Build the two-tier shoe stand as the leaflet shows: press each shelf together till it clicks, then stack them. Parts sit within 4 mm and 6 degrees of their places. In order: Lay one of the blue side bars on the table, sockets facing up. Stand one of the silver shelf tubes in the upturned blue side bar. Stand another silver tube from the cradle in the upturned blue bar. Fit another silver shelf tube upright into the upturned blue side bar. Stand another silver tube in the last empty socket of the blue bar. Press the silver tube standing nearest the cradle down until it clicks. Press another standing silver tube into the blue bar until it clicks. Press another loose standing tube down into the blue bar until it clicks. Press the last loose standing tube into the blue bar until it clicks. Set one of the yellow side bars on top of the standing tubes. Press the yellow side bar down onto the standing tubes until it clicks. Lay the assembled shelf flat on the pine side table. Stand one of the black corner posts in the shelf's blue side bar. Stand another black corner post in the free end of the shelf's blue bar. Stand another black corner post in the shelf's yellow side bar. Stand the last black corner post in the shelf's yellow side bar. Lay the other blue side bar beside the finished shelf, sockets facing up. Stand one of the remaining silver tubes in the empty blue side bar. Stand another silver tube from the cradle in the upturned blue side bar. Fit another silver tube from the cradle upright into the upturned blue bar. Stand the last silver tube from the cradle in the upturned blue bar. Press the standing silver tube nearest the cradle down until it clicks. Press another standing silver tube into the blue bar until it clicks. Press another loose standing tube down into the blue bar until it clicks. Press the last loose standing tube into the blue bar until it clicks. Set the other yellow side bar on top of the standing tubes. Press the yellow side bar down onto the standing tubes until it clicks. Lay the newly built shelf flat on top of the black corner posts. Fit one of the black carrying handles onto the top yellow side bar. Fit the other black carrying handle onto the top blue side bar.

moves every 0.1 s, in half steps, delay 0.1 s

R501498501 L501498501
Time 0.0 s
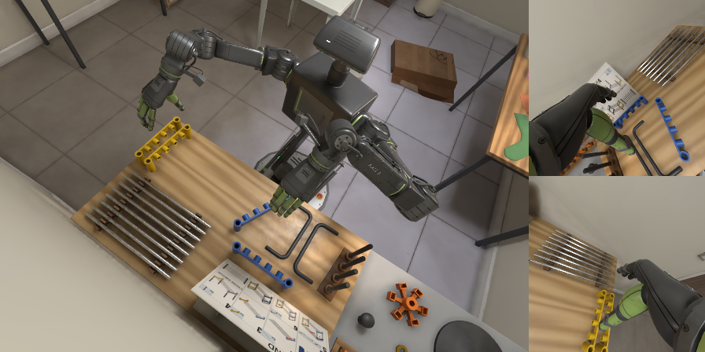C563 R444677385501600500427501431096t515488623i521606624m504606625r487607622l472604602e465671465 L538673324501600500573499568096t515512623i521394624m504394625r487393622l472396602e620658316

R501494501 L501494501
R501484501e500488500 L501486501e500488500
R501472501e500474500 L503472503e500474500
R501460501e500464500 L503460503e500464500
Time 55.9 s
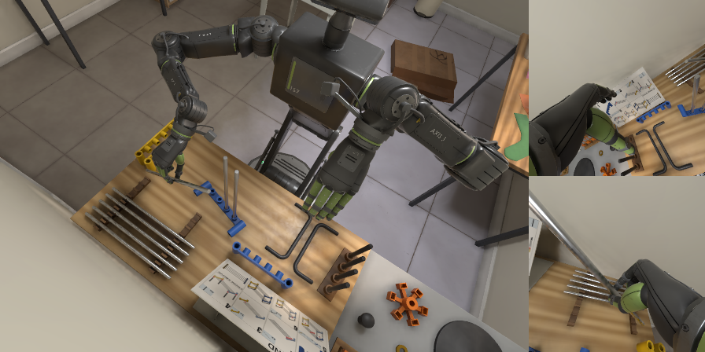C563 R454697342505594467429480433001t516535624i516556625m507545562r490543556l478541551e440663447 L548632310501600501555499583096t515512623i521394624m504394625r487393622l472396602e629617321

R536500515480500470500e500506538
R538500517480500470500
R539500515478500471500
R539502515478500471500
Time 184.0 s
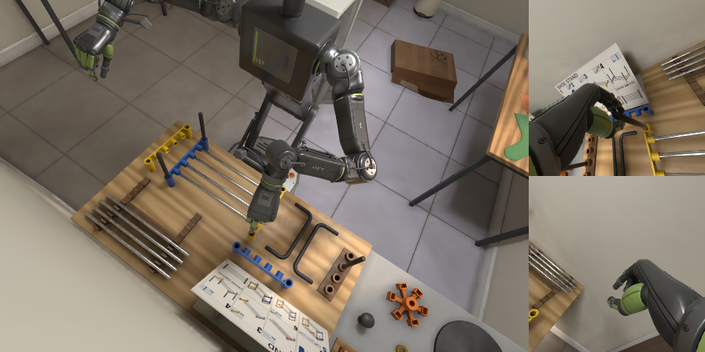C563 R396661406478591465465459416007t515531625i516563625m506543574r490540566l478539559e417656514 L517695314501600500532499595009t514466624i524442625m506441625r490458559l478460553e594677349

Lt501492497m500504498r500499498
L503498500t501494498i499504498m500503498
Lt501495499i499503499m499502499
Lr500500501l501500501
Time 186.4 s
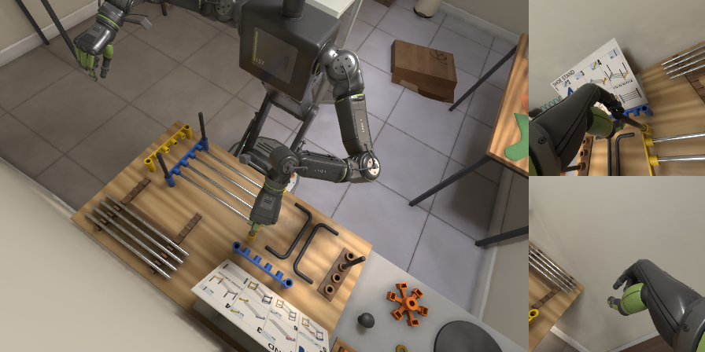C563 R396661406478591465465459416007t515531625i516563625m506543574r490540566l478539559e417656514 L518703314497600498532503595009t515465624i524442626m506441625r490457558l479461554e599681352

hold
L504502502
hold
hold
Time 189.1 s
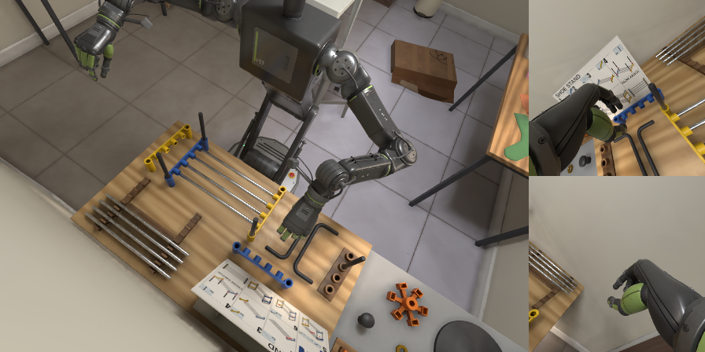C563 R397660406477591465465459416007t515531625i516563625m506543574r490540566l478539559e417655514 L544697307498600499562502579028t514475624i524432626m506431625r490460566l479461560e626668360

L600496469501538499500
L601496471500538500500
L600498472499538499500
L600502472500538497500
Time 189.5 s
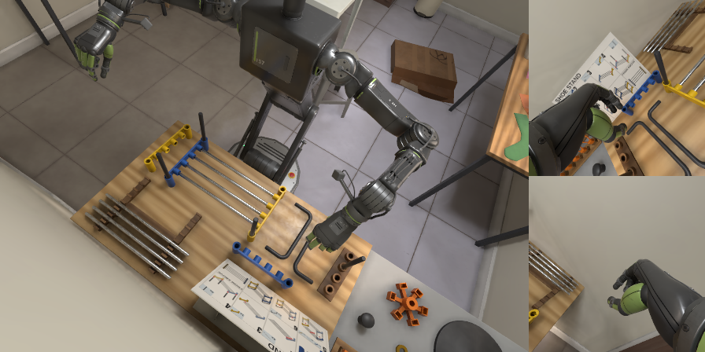C563 R396661406478591465465459416007t515531625i516563625m506543574r490540566l478539559e417656514 L566696300499600500581501558028t514475624i524432626m506431625r490460566l479461560e637659367

L600512472500536497500
L599518471499534499500
L596526470500530497500
L589528474500526497500
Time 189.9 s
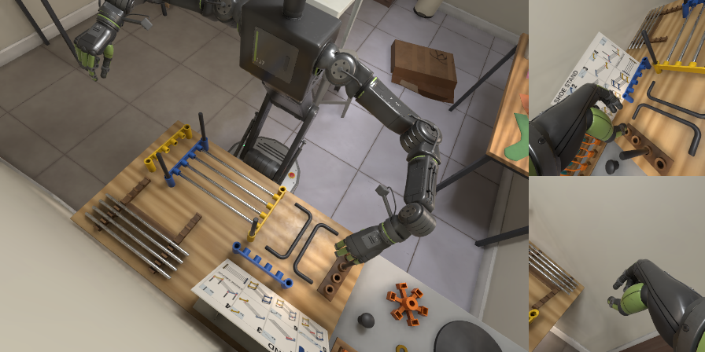C563 R396661406477591465465459416007t515531625i516563625m506543574r490540566l478539559e417656514 L588699293500600500594500535028t514475624i524432626m506431625r490460566l479461560e637659368

L570526481500520497500
L549518487499514499500
L524508497499508499500
hold
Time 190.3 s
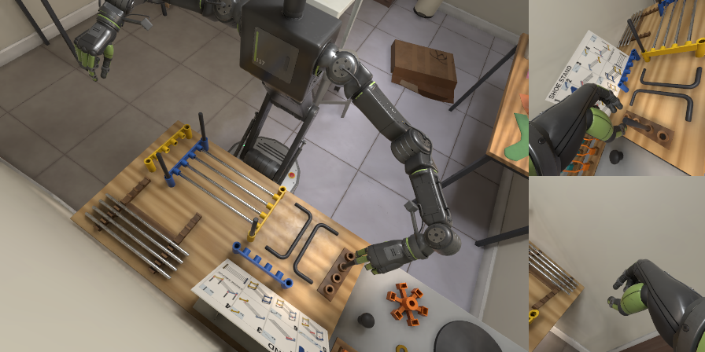C563 R397660406477591465465459416007t515531625i516563625m506543574r490540566l478539559e417656514 L603704288500600500598501520028t514475624i524432626m506431625r490460566l479461560e631663363

hold
hold
hold
hold
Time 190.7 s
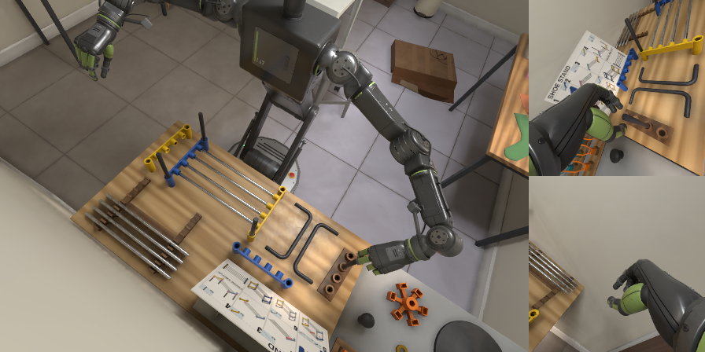C563 R397660406477591465465459416007t515531625i516563625m506543574r490540566l478539559e417656514 L604705288500600499598500519028t514475624i524432626m506431625r490460566l479461560e631663362

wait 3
L497508506
L497520506
L498526504
L499526501
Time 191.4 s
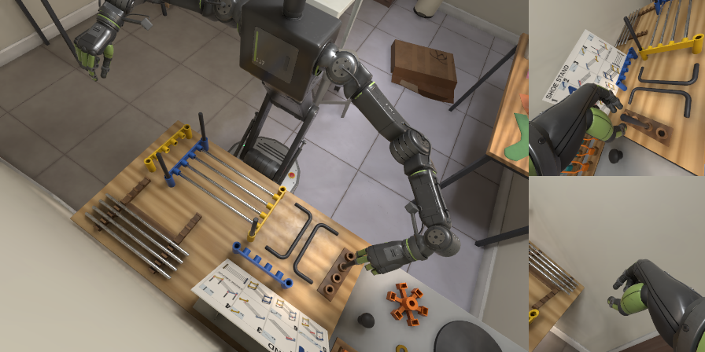C563 R397660406477591465465459416007t515531625i516563625m506543574r490540566l478539559e417656514 L604707288500600499598500519028t514475624i524432626m506431625r490460566l479461560e631664363

L500526503
L500522503
L500512503499500499500
hold
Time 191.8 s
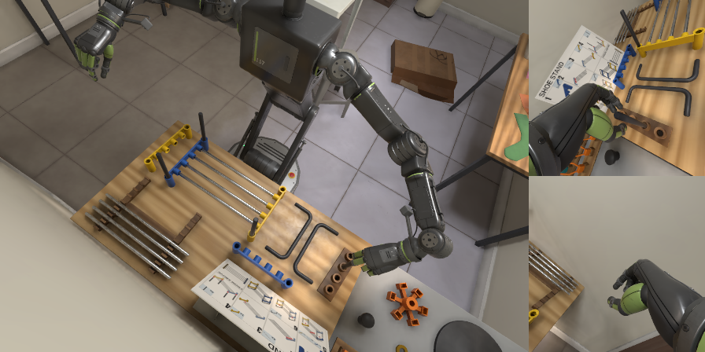C563 R397660406477591465465459416007t515531625i516563625m506543574r490540566l478539559e417656514 L604713288500600499598500519028t514475624i524432626m506431625r490460566l479461560e631666363

hold
hold
hold
Lt501490500i500506499m500510500
hold
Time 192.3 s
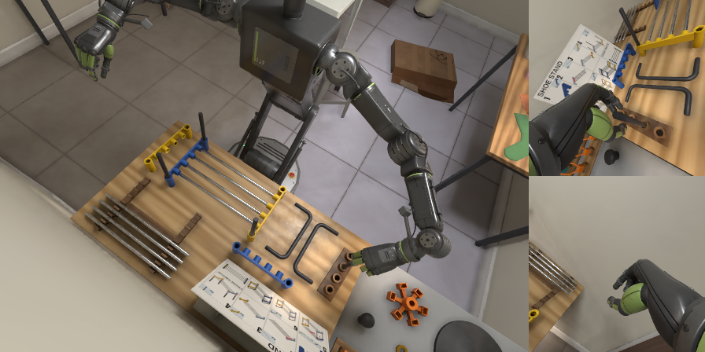C563 R397660406477591465465459416007t515531625i516563625m506543574r490540566l478539559e417656514 L604713288501600499598499519028t514475624i524432626m506431625r490460566l479461560e631666363

Lt500496500i500505500m500505500
Lt500497500i500504500m500503500
Li500504500
Lt500497499i500501499m500502499
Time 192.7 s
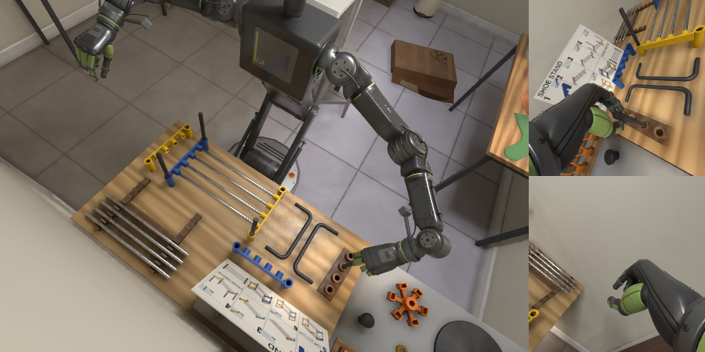C563 R397660406477591465465459416007t515531625i516563625m506543574r490540566l478539559e417656514 L604713288501600499598499519013t515467624i524438625m507440625r490460566l479461560e631666363

Lt501491497i499503499m499504498r500500498l500500498
Lt501485495i499506498m499507497r500500497l500500497
Lt501485495r500500497
Li499508497m500507497r500500497l501500497
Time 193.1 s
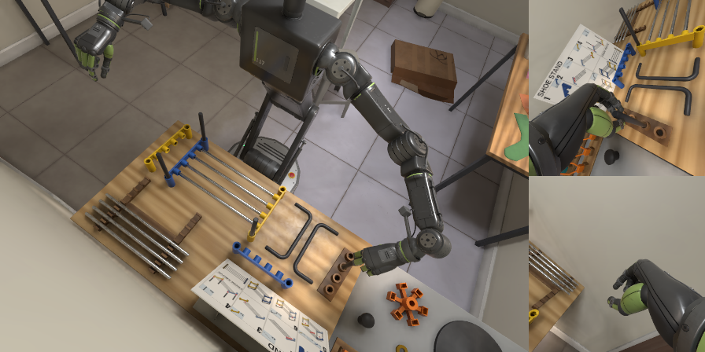C563 R397660406477591465465459416007t515531625i516563625m506543574r490540566l478539559e417656514 L604713288501600499598499519008t516464624i524440625m506442625r490460564l479461558e631666363

Lm500507497r500500497
Lr500500497l501499498
Lt501486495r500500497l500500498
L500488503
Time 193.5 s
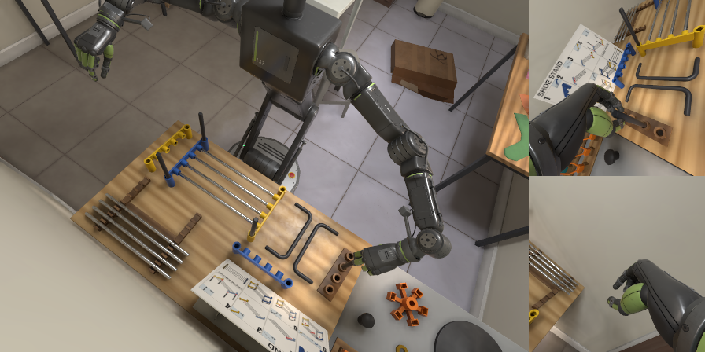C563 R397660406477591465465459416007t515531625i516563625m506543574r490540566l478539559e417656514 L604713288501600499598499519007t515464624i524440625m506443624r491460560l479461555e631666363

L500470503r500499498l500500498
L500456503
L500452503
L488452517500502500500r499499499l500499499
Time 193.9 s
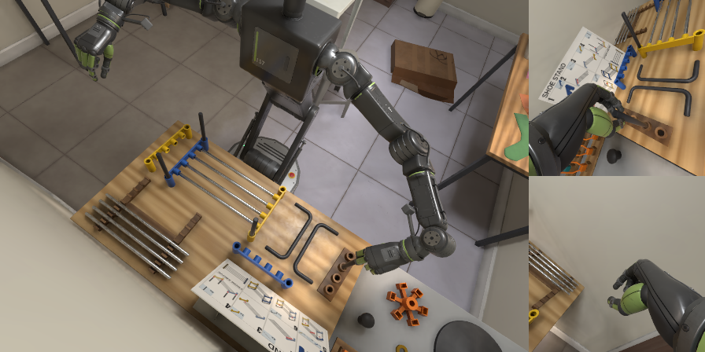C563 R397660406477591465465459416007t515531625i516563625m506543574r490540566l478539559e417656514 L604708288501600499598499519007t515464624i524440625m506443624r491459558l479460553e631664363

L470454539500504500500e536468527
L456454561500506500500e550450538
L444454575500506500500i498508498r500499499l500499499
L437460581500506500500
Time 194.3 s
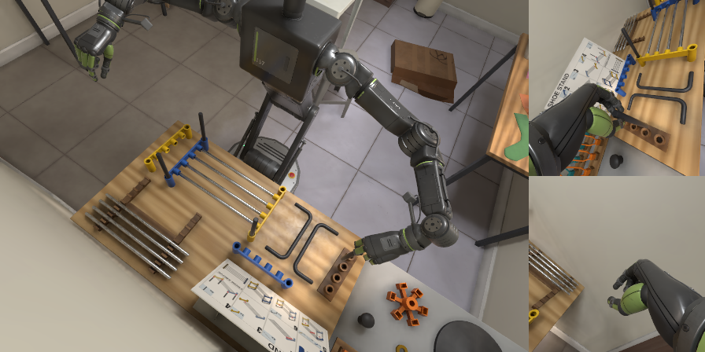C563 R397661406477591465465459416007t515531625i516563625m506543574r490540566l478539559e417656514 L598699295501600499599499516007t515464624i524440625m506443624r490459557l479460552e638657368

L434470584501508501500
L432482586501510501500
L432492586501510501500
L434496587501510501500
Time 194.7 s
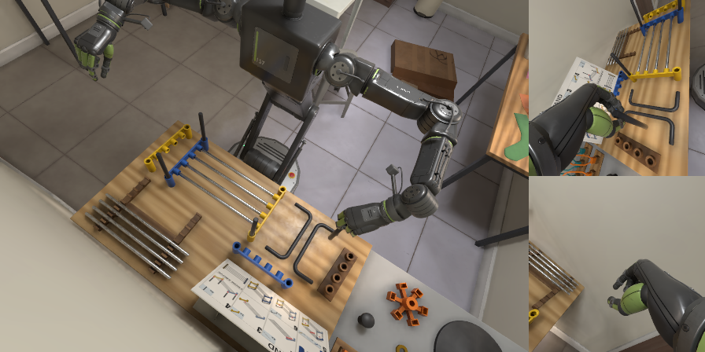C563 R397660406477591465465459416007t515531625i516563625m506543574r490540566l478539559e417656514 L584693313502600499599498510007t515464624i524440625m506443625r490458556l478459551e645642376

L434498587500510503500t500487495r500499499
L434498587500510503500
L432498586501510501500
L434498584500510500500
